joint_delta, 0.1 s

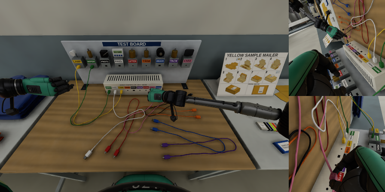R joints 70 45 -95 100 25 -18 -13, 556 -56 86, 76 0 -65, 1 100 0, 2, tips 15 35 124, 17 59 125, 7 45 63, -10 42 56, -22 42 51. L joints -9 63 18 98 128 -64 -149, 487 366 245, 88 -29 -37, 33 94 6, 12, tips 16 -28 124, 15 -66 125, 7 -43 74, -10 -40 66, -22 -39 59. Torso joints 309. Base. Head 0 43. Camera 109 0 566, 69 0 -73, 0 -100 0

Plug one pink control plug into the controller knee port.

R527446461394545560479498t507533484i506467482m500500500r500500500l500500500 L498500502501500500500500t500500500i500500499m500500500r500500500l500500500 B500500500
